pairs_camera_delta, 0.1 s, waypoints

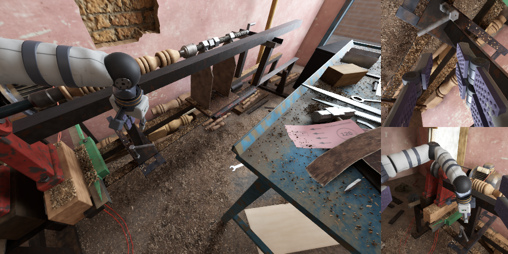R 130 -131 117, -100 -1 10, 7 -77 63, 120. L -188 -10 479, -22 44 87, -94 -34 -7, 30. Camera 1116, 0 -67 -75

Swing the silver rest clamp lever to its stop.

R: position x=+0 y=+0 z=+0 | L: position x=+9 y=+12 z=+12 rotation rx=-2.9 ry=+6.2 rz=+12.1
